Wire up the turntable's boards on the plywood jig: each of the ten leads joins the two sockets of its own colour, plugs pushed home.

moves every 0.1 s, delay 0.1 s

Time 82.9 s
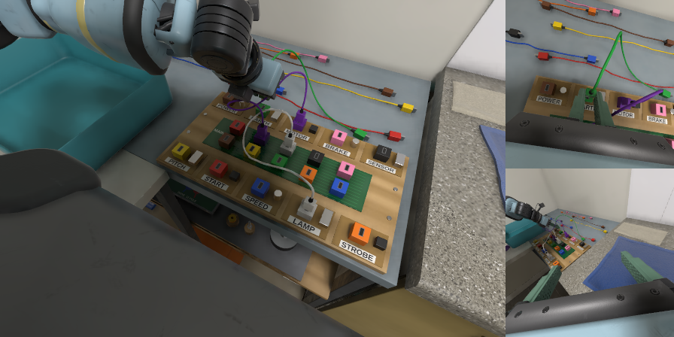C554 R609539257466541585593500537110e609523136 L503580357527581552588500453016e412525330 E528555

L499504500500500500500
hold
hold
L499502500
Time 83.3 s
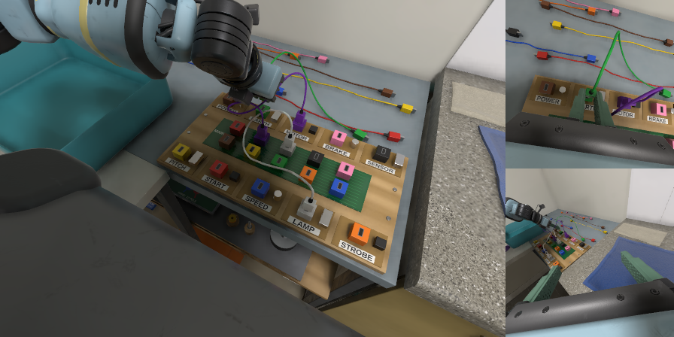C554 R609539257466541585593500537110e609523136 L503581357528581552588500453016e412525329 E528555

L499505501499499500500
L500508501
L500509500499499500500
L500509500
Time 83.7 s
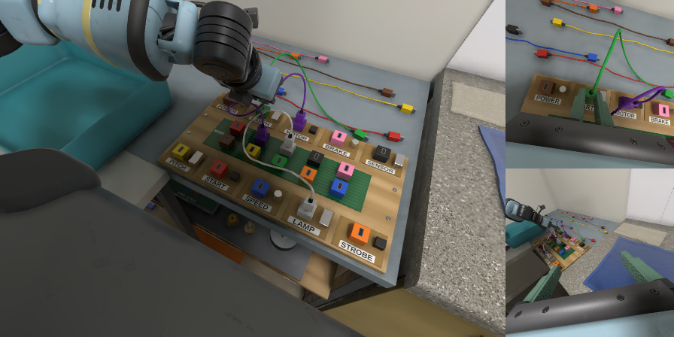C554 R609539257466541585593500537110e609523136 L503583357527581552589500454016e412527330 E528555

L500509500499500500500
L500511500
L500513499498500501500
L499516499
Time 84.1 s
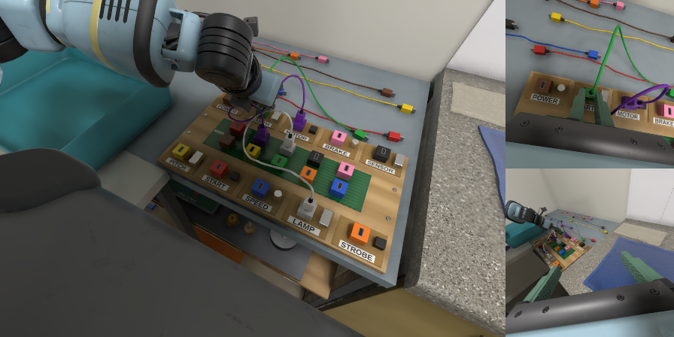C554 R609539257466541585593500537110e609523137 L503586357527581552589499454016e413528330 E528555

L499517499497500502500
L499517499
hold
hold
